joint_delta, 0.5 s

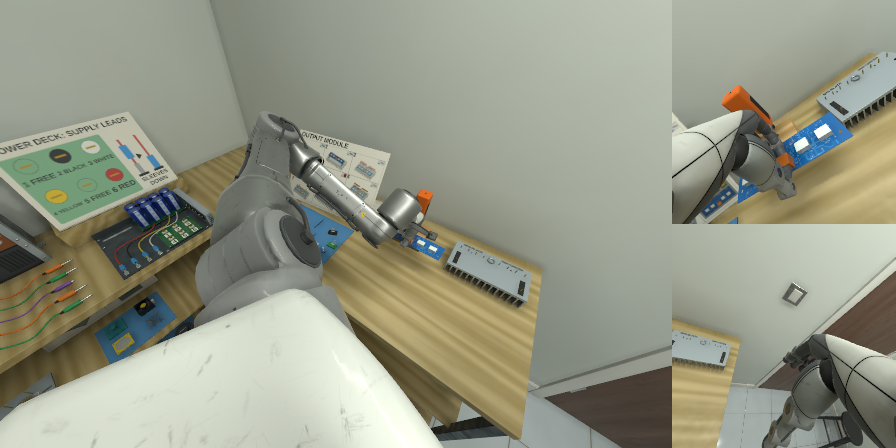R joints 94 49 -59 109 -109 96 -104, 560 -47 405, 0 0 -100, 100 0 0, 104, tips 9 -10 133, 25 112 135, 7 113 135, -11 113 131. L joints 35 85 -68 136 22 -73 106, 509 387 123, 3 0 -100, -90 -44 -2, 3, tips 18 -38 122, 20 -66 124, 7 -48 68, -11 -47 60. Torso joints 760. Base. Head 63 45. Camera 92 75 661, 32 63 -70, 89 -46 0

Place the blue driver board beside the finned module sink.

R501500500500501500501500 L598317490432539364488497t501486495i501514493m500500500r500500500 B500500500
